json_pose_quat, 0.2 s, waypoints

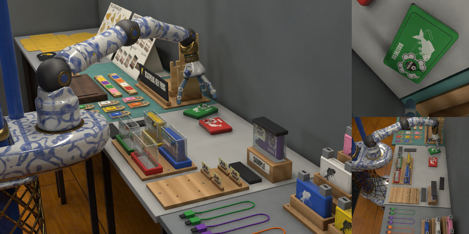R 667 211 72, 8 -25 -97, -33 91 -26, 142, tips 0 -88 143, 76 44 143, -76 44 144. Base. Camera -210 -1692 780, 35 87 -35, 92 -39 -4
{"arm": {"position": [0.667, 0.211, 0.072], "rotation": [0.020, -0.171, 0.976, -0.129], "gripper": 0.142, "thumb": [0.000, -0.088, 0.143], "index": [0.076, 0.044, 0.143], "middle": [-0.076, 0.044, 0.144]}, "base": [0.000, 0.000, 0.000]}

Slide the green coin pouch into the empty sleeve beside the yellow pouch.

{"arm": {"position": [0.669, 0.213, 0.070], "rotation": [0.023, -0.180, 0.975, -0.127], "middle": [-0.076, 0.044, 0.143]}}
